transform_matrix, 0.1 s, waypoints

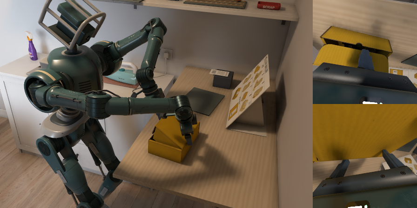R 600 11 1004, 2 48 -88, -46 79 42, 99. L 459 39 1020, 41 0 -91, 1 100 0, 0. Base. Camera 891 -959 1726, -36 78 -51, 90 43 3
right matrix: -0.888 -0.459 0.021 0.600 -0.394 0.785 0.478 0.011 -0.235 0.416 -0.878 1.004; gripper: 0.099
left matrix: -0.912 0.006 0.410 0.459 0.006 1.000 -0.003 0.039 -0.410 0.000 -0.912 1.020; gripper: 0.000
base: 0.000 0.000 0.000

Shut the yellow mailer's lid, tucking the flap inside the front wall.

right matrix: -0.894 -0.449 0.008 0.596 -0.392 0.788 0.474 0.012 -0.219 0.421 -0.880 0.989; gripper: 0.098
left matrix: -0.911 0.006 0.413 0.461 0.005 1.000 -0.003 0.040 -0.413 -0.001 -0.911 1.011
